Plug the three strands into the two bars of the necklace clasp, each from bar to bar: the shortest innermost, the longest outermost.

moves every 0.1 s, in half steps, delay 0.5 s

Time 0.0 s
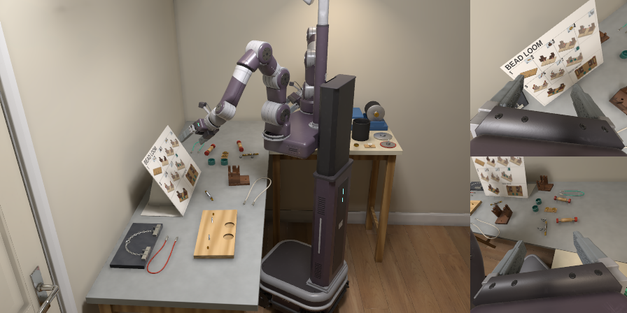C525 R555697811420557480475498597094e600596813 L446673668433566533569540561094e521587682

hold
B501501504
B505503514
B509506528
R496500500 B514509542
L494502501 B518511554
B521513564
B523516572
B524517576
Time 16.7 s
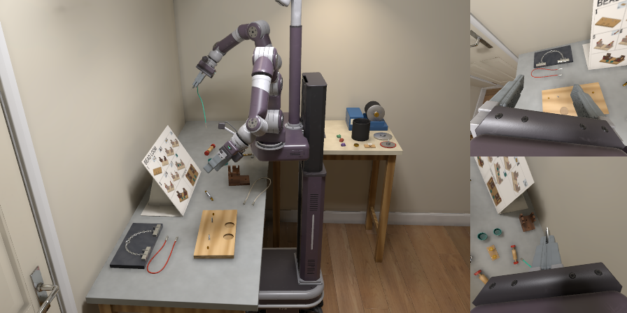C525 R441652802439574473421445528003e526581778 L471673599426566491524540588094e526587652

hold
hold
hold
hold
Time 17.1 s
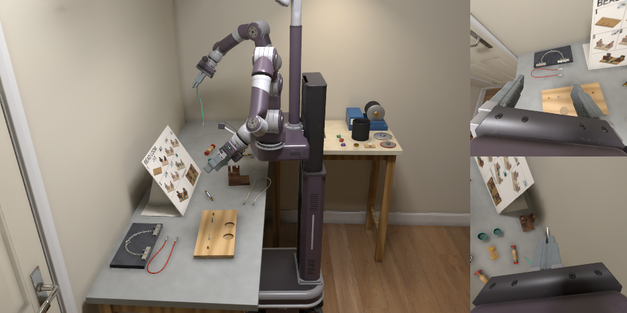C525 R441652802439574473421445528003e526581778 L471673599426566491524540588094e526587652

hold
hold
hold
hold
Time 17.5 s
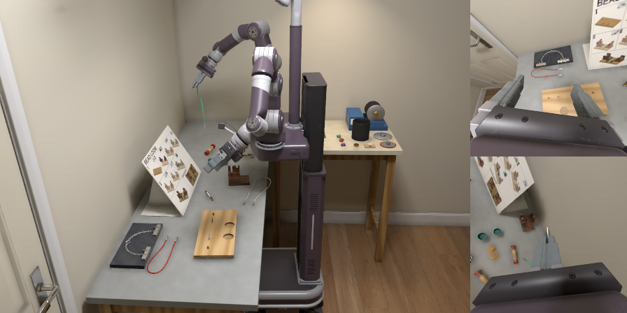C525 R441652802439574473421445528003e526581778 L471673599426566491524540588094e526587652

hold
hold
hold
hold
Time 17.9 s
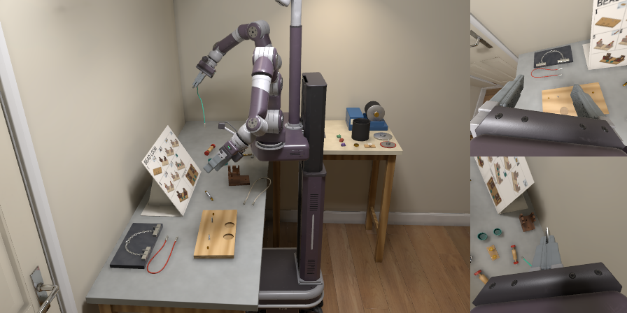C525 R441652802439574473421445528003e526581778 L471673599426566491524540588094e526587652

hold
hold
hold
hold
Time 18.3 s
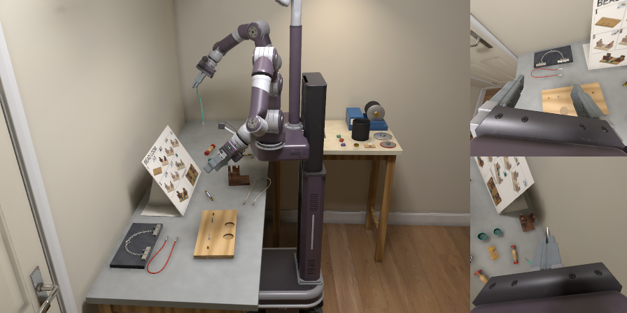C525 R441652802439574473421445528003e526581778 L471673599426566491524540588094e526587652

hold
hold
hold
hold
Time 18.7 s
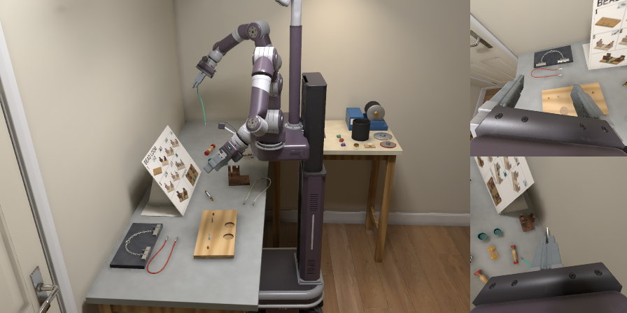C525 R441652802439574473421445528003e526581778 L471673599426566491524540588094e526587652

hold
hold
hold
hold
